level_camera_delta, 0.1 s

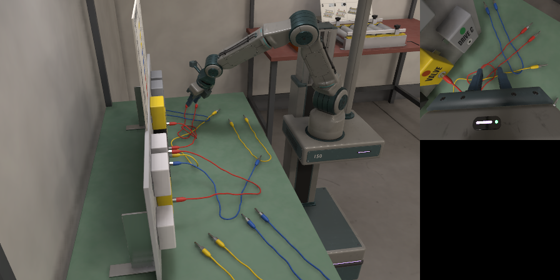R -92 680 1435, -43 83 36, 64 0 77, 32. Base. Camera 821, -1 52 85, 100 2 0

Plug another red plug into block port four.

R500500499 B459500500
